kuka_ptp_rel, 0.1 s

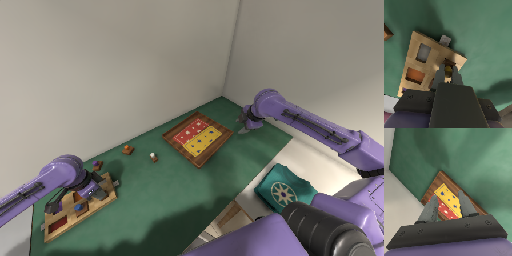R joints 129 92 62 125 -70 -98 -14, 465 -385 185, 41 -5 -91, -89 20 -41, 49. L joints 72 74 99 124 -66 -104 29, 412 279 51, 0 0 -100, -80 -60 0, 19. Torso joints 680. Base. Camera 127 -26 618, 66 -22 -72, -32 -95 0

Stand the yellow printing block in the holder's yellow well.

L: PTP_REL {A1 -0.13, A2 -0.08, A3 -0.14, A4 -0.04, A5 -0.31, A6 0.25, A7 -0.05}
L: GRIP(0.0)
